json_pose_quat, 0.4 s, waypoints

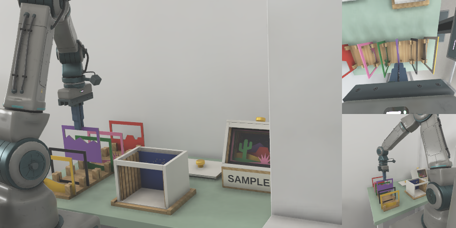R 463 144 1036, 0 0 -100, -100 0 0, 2. Base. Camera -743 -831 1420, 85 46 -23, 46 -88 -7
{"arm": {"position": [0.463, 0.144, 1.036], "rotation": [0.001, -0.706, 0.708, -0.001], "gripper": 0.002}, "base": [0.000, 0.000, 0.000]}

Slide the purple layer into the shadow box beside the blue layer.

{"arm": {"position": [0.454, 0.073, 1.105], "rotation": [0.005, -0.706, 0.708, 0.004], "gripper": 0.000}}
